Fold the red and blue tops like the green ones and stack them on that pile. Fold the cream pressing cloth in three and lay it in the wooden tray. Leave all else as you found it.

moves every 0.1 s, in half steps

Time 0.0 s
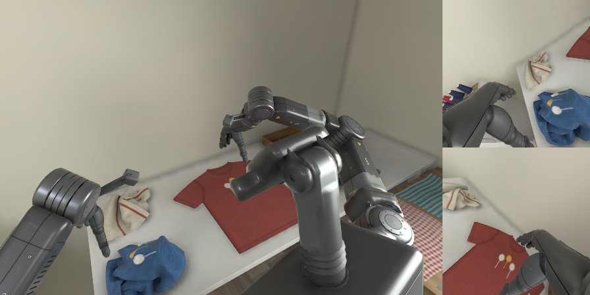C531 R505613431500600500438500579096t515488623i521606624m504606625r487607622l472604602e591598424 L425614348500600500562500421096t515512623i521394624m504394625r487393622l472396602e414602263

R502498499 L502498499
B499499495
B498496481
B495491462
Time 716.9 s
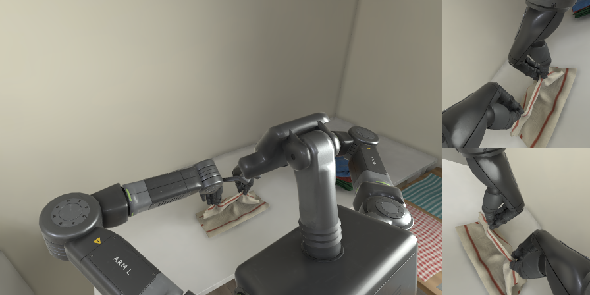C531 R512647420497600502416497555000t514540625i522551626m503548625r488547622l473549609e608611430 L489647407500600503501503400000t512452623i522450626m501449626r488453622l473451609e428589331

hold
hold
L503506494500504500500
R500498496500502500500 L506514490500506500500
R499500494500504500500 L507520487500508500500
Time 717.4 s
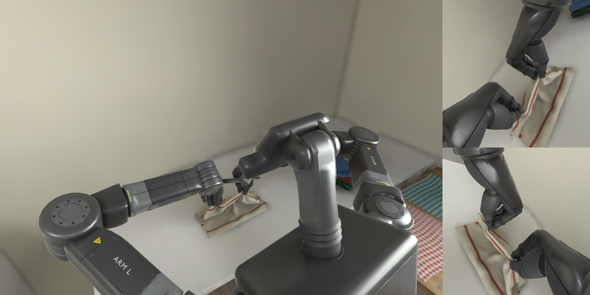C531 R512647420497600502417497555000t514541625i522551626m503548625r488547622l473549609e608611430 L490648406500600503500503400000t512452623i522450626m501449626r488453622l473451609e428589331

L505520488502508499500
R499498494501504502500 L505520488502508499500
R499498494501506502500 L507520487500508500500
R499498494501510502500 L507520487500510500500
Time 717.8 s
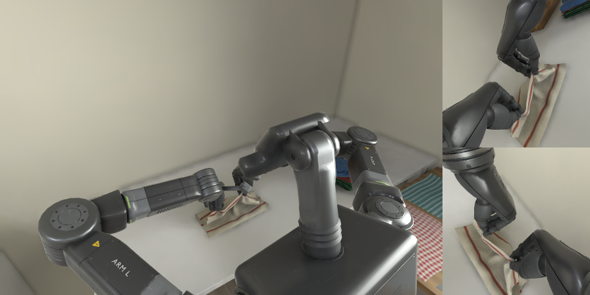C531 R512648419497600502419496558000t514541625i522551626m503548625r488547622l473549609e607611431 L491653404501600504494504400000t512452623i522450625m501449626r488453622l473451609e426592331

R499498494500514500500 L508520489500510500500
R500498491502520499500e480486504 L508524489500512500500
R499496489503524501500 L509526488500514500500
R499496489503528501500 L508524489501514502500
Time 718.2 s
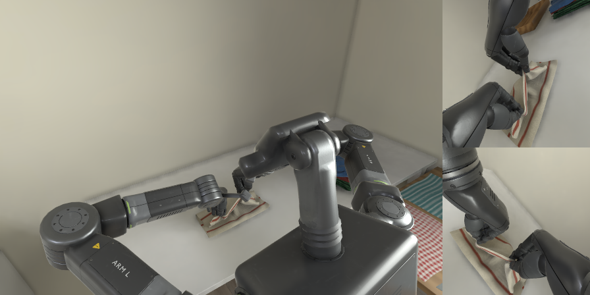C531 R511648418497600503425496566000t514541625i522551626m503548625r488547622l473549609e603609431 L493657403501600503487503401000t512452623i522450625m501449626r488453622l473451609e425595331

R497498490501530502500 L506522490501514502500
R499498494501530502500 L505516493500512500500
R500496496501532502500 L502508495500510500500
R501496497503532501500
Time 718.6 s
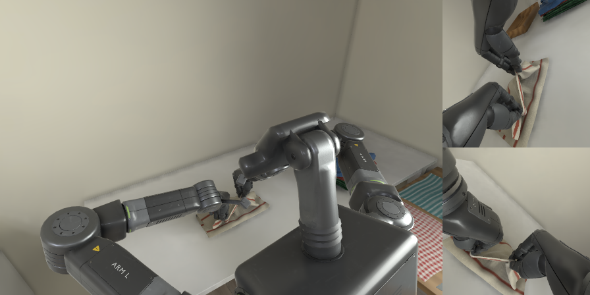C531 R511648416496600504441494581000t514541625i522551626m503548625r488547622l473549609e596608432 L494661402501600504478504402000t512452623i522450626m501449626r488453622l473451609e425597331

R501496497502532499500
R500496500502532499500
R500496500500530500500e466486500
R502496499500528500500e469476497
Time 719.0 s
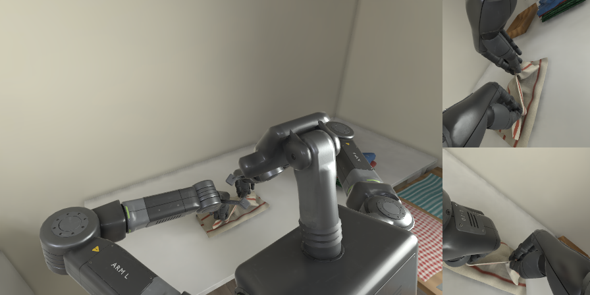C531 R511648416497600506460494591000t514541625i522551626m503548625r488547622l473549609e589607433 L494661401501600504477504403000t512452623i522450626m501449626r488453622l473451609e425597331

R502496499500528500500e472466495 Le500496500
R501496497502526499500e471460493
R502496499502526499500e476460493
R502496499500524500500e477466492
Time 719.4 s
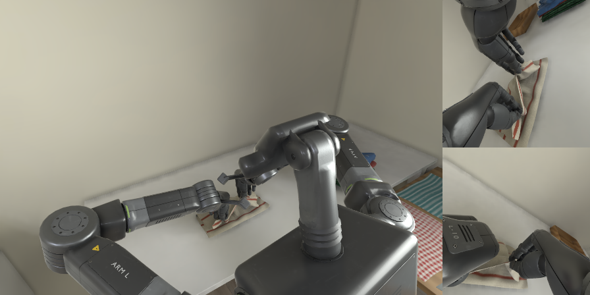C531 R511648416499600507477493597000t514541625i522551626m503548624r488547622l473549609e583600432 L494660401501600504477504403000t512452623i522450626m501449626r488453622l473451609e425597330

R502496499500522500500e480472493
R502496499500518500500e482476492
R500494500500518500500e485478494
R502498499500516500500e485480492
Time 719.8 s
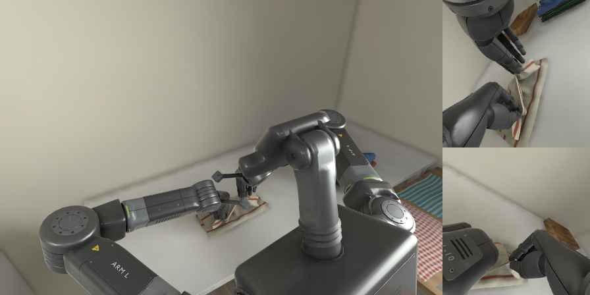C531 R511648416499600507489493599000t514541625i522551626m503548624r488547622l473549609e579595430 L494660401501600504477504403000t512452623i522450626m501449626r488453622l473451609e425597331

R502498499500516500500
R502496499e493486495 L499500498
R502496499500504500500
hold
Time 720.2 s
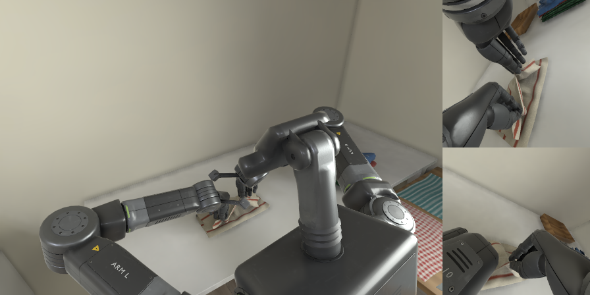C531 R511648416500600507497493600000t514541625i522551626m503548624r488547622l473549609e577592429 L494661401501600504477504403000t512452623i522450626m501449626r488453622l473451609e425597331

hold
hold
R502496499501500502500e504492498 L502500495503500501500
R503496496504500503500e499484494 L502500492505498504500
R505498493506500503500e498478492 L503500489507498505500
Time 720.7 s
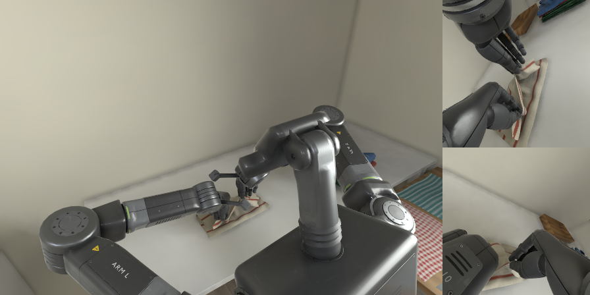C531 R511648416499600509498491600000t514541625i522551626m503548624r488547622l473549609e577591429 L494661401500600505478505403000t512452623i522450626m501449626r488453622l473451609e425597331

R504498491507500505500e499480494 L504500486508498507500
R504498491508500507500e496482493 L504502486508498507500
R504498491508500507500e495480491 L504504486511498508500
R506500490510500506500e493480492 L504504486511496508500
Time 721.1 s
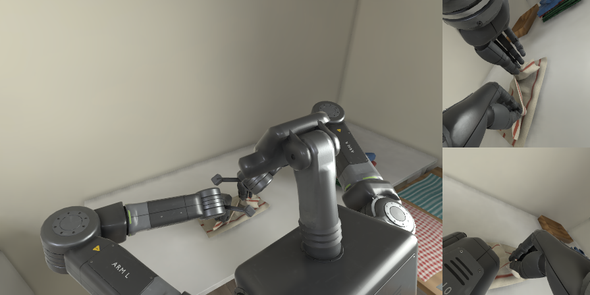C531 R511648415495599514499486599000t514541625i522551626m503548624r488547622l473549609e576587427 L495661400496599511479510403000t512452623i522450626m501449626r488453622l473451609e425597331

R505500488510498506500e489478488 L506504485512496509500
R505502488511498508500e490480490 L507504487512496509500
R508502489511500508500e488484491 L507504487514496508500
R509506491511500508500e484484488 L506508490514496508500
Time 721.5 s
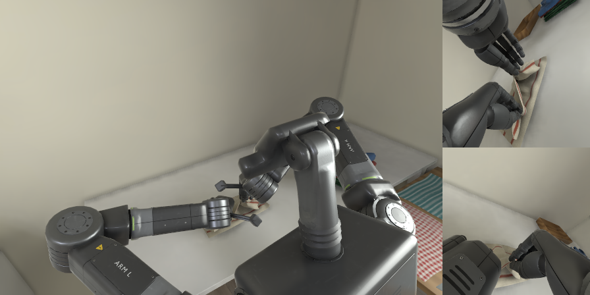C531 R512649413490597522499478598000t514541625i522551626m503548624r488547622l473549609e573583425 L496661398491598520481518403000t512452623i522450626m501449626r488453622l473451609e425599333

R507506492510500506500e484480488 L506508490511496508500
R504508491507500505500e482484487 L504512491511496508500
R505508493506500503500e486486492 L504512491510498506500
R506508494506500503500e485488490 L503512494507498505500
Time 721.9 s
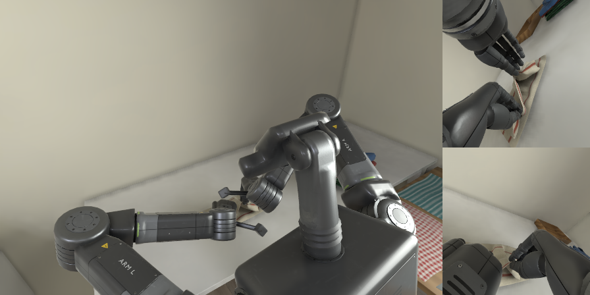C531 R512651412487595527500472596000t514541625i522551626m503548624r488547622l473549609e570580423 L497663397486595527482524405000t512452623i522450626m501449626r488453622l473451609e426602335

R504506495506500503500e485486490 L504508495507498505500
Re492490493 L503506496
hold
hold
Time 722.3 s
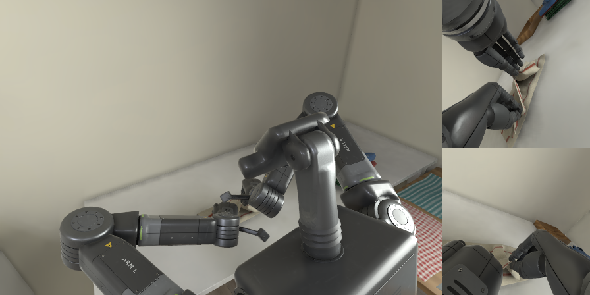C531 R513652412485594530501469595000t514541625i522551626m503548624r488547622l473549609e568578421 L497664397484594530482527405000t512452623i522450626m501449626r488453622l473451609e427604337

hold
L501500497
L502500495t506474485i497519491m503509495r499499500l499499500
L502498492t504491495i499506497m503501498r499493501l499494501
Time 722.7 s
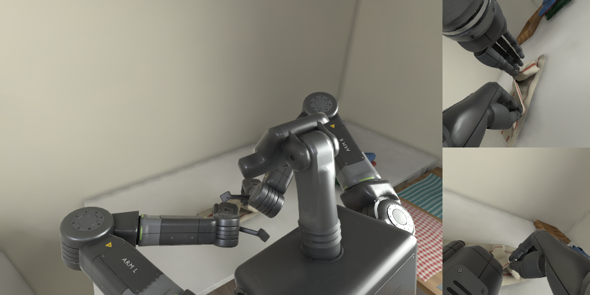C531 R513652412485594530501469595000t514541625i522551626m503548624r488547622l473549609e568578421 L497664396484594530482527405000t513452622i522450626m502448626r487452622l472450609e427604337

L504496491499498503500t503511501i499492500m501491499r499483502l499486501
L504496491t502519502i500488500m501488499r500487500l500484500
L506498490t502521502i498486499m501489499r501492499
L506498490t501514501i499490499m501494501r501496499l501494499
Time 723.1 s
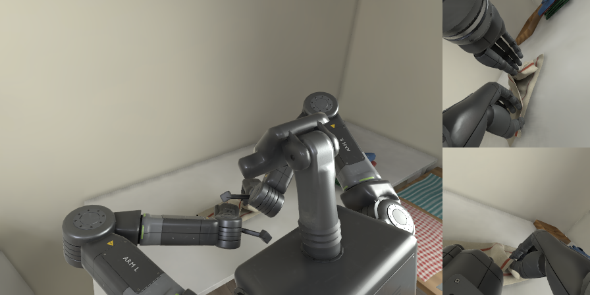C531 R513652412485594530501470595000t514541625i522551626m503548624r488547622l473549609e568578421 L498664395482594529483526405014t515467624i521439626m504437624r487438622l472435609e428603338

L505496488t500504501i499496500
L503496489t500499500i500501500
L503496489t500498500
L503498489e499494498
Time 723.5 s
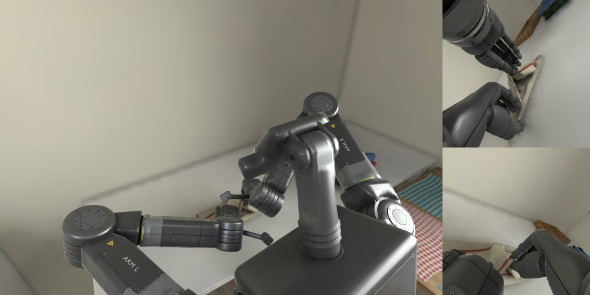C531 R513652412485594530501470595000t514541625i522551626m503548624r488547622l473549609e568578421 L498664393482594529483527405020t515471624i521436625m504435625r488436622l472433609e428603338

L502498487
L502498487
L501498490
hold
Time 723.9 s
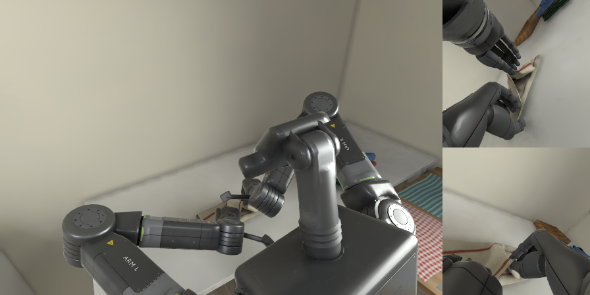C531 R513652412485594530501470595000t514541625i522551626m503548624r488547622l473549609e568577421 L499664391482594529483526405020t515471624i521436625m504435625r488436622l472433609e428603338

L501498497
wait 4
L504498498
hold
hold
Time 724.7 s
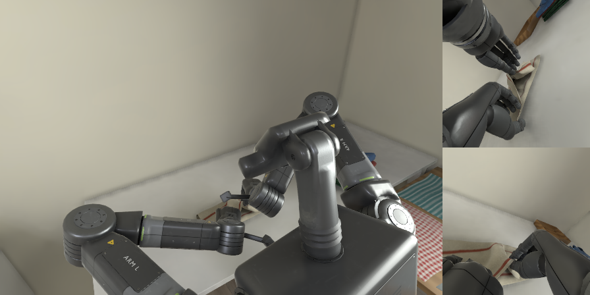C531 R513652412485594530501470595000t514541625i522551626m503548624r488547622l473549609e568577421 L499664391482594529483526405020t515471624i521436625m504435625r488436622l472433609e428603338

hold
L494484494495498496500
L486470492493494490500
R501498497 L479458486489490488500
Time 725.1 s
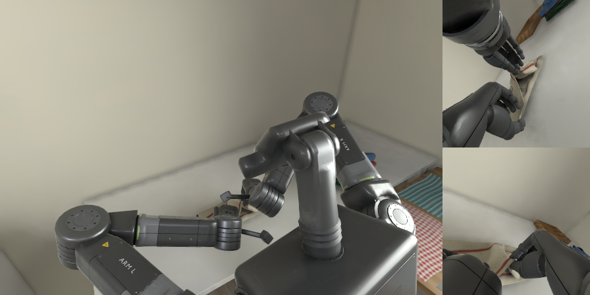C531 R513652412485594530501470595000t514541625i522551626m503548624r488547622l473549609e568577421 L497661390485596526486524404020t515471624i521436625m504435625r488436622l472433609e427601336

L474456482488488486500
L465458482486482487500e482466450
L457458484487476489500
L450460491489472488500
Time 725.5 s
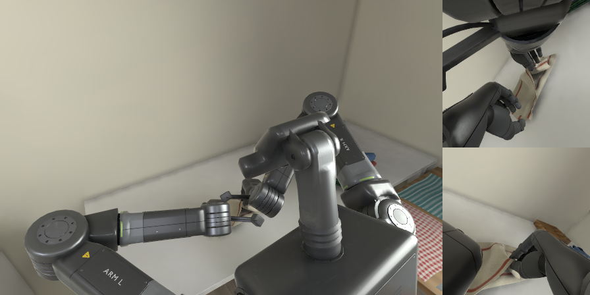C531 R513652411485594530501470595000t514541625i522551626m503548624r488547622l473549609e568577421 L490653386491598516501516401020t515471624i521436625m504435625r488436622l472433609e423595326

L444464497489472488500
L439470501489474488500
L441476505490478490500
L448484505491480491500
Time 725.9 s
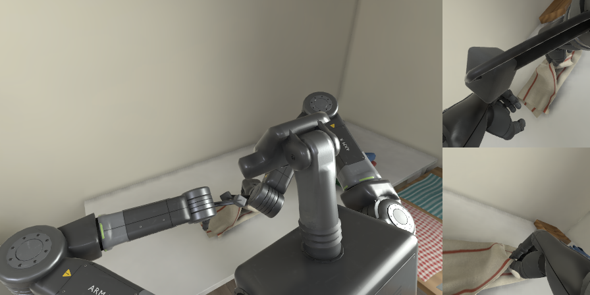C531 R513652411485594530501470595000t514541625i522551626m503548624r488547622l473549609e568577421 L479648387497600508518508402020t515471624i521436625m504435625r488436622l472433609e419593316

L455488506493484492500
L472492504496490497500
hold
hold
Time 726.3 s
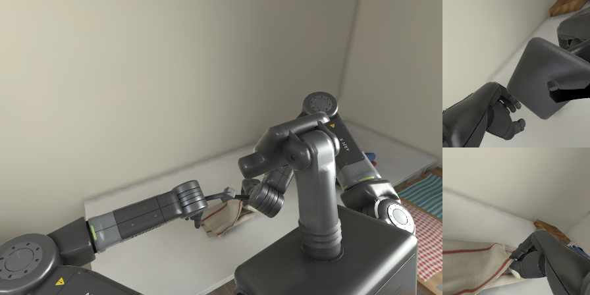C531 R513652411485594530501470595000t514541625i522551626m503548624r488547622l473549609e568577421 L474647387499600505524505403020t515471624i521436625m504435625r488436622l472433609e418594312

L502498499500500500500
Le501494497
hold
L502498499
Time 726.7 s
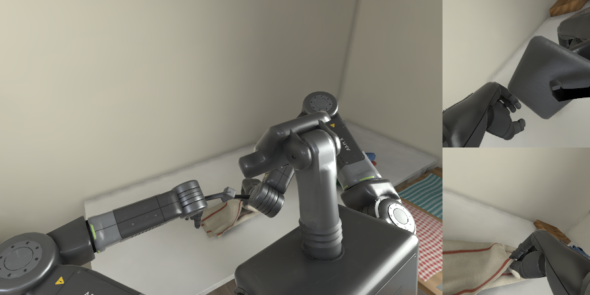C531 R513652411485594530501470595000t514541625i522551626m503548624r488547622l473549609e568577421 L474647387499600505524505403020t515471624i521436625m504435625r488436622l472433609e418593312

hold
hold
hold
R505500497501502502500 L499496498
R509502495502504504500 L495494498500502500500
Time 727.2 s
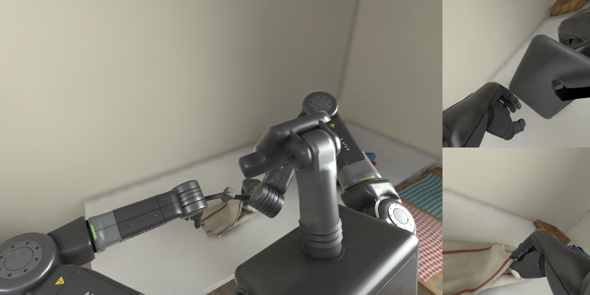C531 R513652411485594530502470595000t514541625i522551626m503548624r488547622l473549609e568577421 L474647387499600505524505403020t515471624i521436625m504435625r488436622l472433609e418593312

R511504494501506506500 L492492498
R512504496501508506500 L490490499500502500500
R513504495501510506500 L489490497501502502500
R515506494504510507500 L487490498501504502500
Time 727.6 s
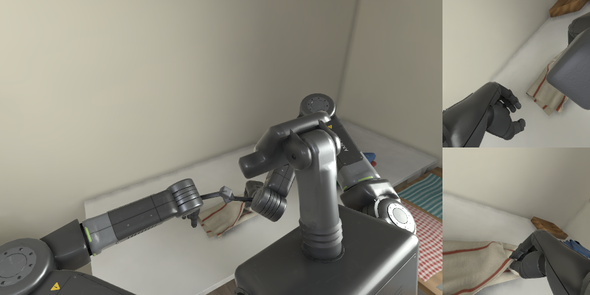C531 R515653411483593532507469595000t514541625i522551626m503548624r488547622l473549609e566579422 L472646387499600505523505403020t515471624i521436625m504435625r488436622l472433609e417593309

R514508492502512508500e482506496 L489490497500504500500
R514510492502512508500e480498493 L488490499500504500500
R512510493502510508500e481494490 L488492499500504500500
R512510493503508505500e482492492 L491490500
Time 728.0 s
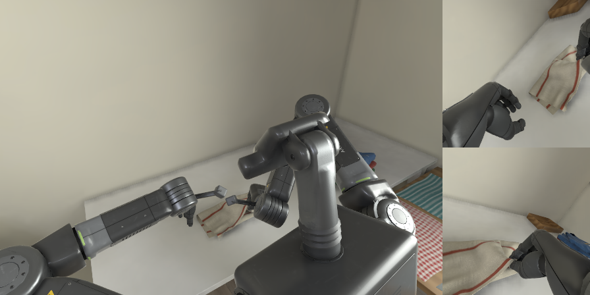C531 R517655409480592535516468593000t514542624i522551626m503548624r488547622l473549609e563579420 L469644387499600505520505402020t515471624i521436625m504435625r488436622l472433609e416594306

R511514492e481500494 L491492500500504500500
R511512492 L491490500
R511514492e490520507 L491492500
R511514494e497530515 L494494501500502500500
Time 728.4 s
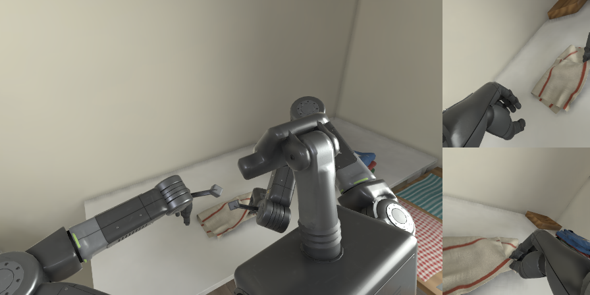C531 R519658408480591536518468593000t514542624i522551626m503548624r488547622l473549609e559580420 L467643387499600505518505402020t515471624i521436625m504435625r488436622l472433609e416594304

R509514495e499536519 L495494503
R507512496e501538518 L496494502500502500500
R507512496e499538514 L497494499
R507510496e500534513 L497496499500502500500
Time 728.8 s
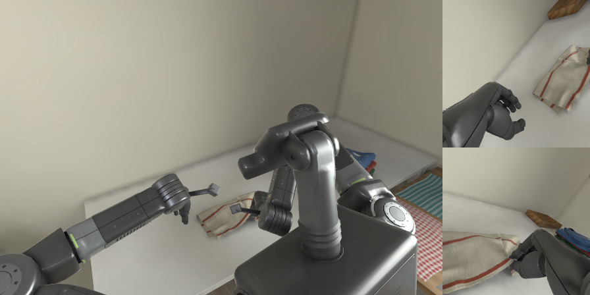C531 R520661408480591535518468593000t514542624i522551626m503548624r488547622l473549609e559587423 L466642388499600505517505402020t515471624i521436625m504435625r488436622l472433609e415594303

R505510497e502526512 L498496501
R504508498e499520507
R504506498e497514504
Re499510503 L502498499
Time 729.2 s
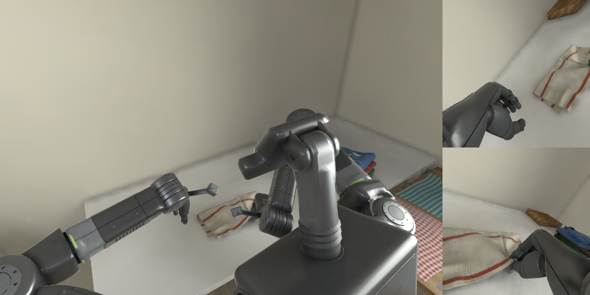C531 R521663407480591535518468593000t514542624i522551626m503548624r488547622l473549609e559591425 L465642388499600505516505401020t515471624i521436625m504435625r488436622l472433609e415595303

hold
hold
hold
hold
hold
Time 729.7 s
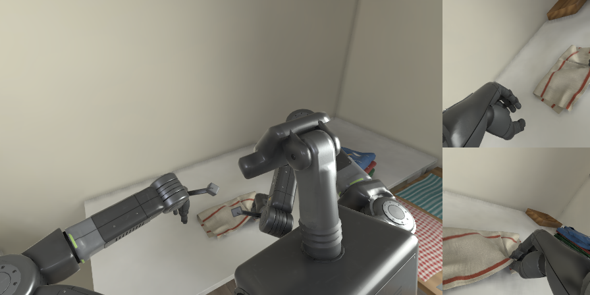C531 R521663407480591535518468593000t514542624i522551626m503548624r488547622l473549609e559592425 L465642388499600505516505401020t515471624i521436625m504435625r488436622l472433609e415594303

hold
hold
R501490502497496499500e512486496
R498484505495492496500e522468495
R499480507494488494500e530456493
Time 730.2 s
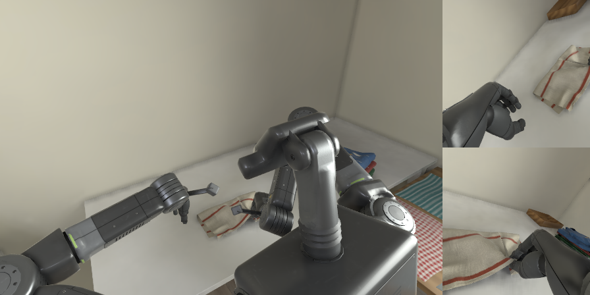C531 R520662407480592534516468593000t514542624i522551626m503548624r488547622l473549609e561589425 L465642388499600505516505401020t515471624i521436625m504435625r488436622l472433609e415595303

R498480505495488491500e530456493
R498478505495486491500e537464496
R497478506493484490500e545472499
R497478506492482489500
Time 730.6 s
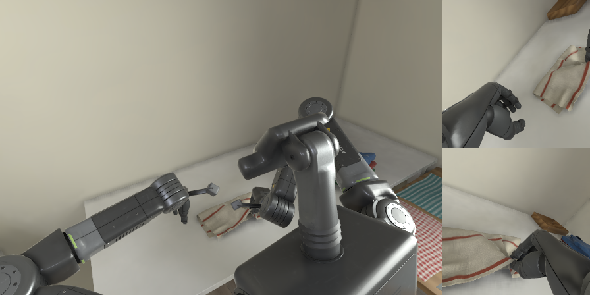C531 R520658409483594528505472596000t514542624i522551626m503548624r488547622l473549609e568582423 L465642388499600505516505401020t515471624i521436625m504435625r488436622l472433609e415595303

R497482506492480489500
R497488506494476489500
R495488507495474491500
R496490505495474491500
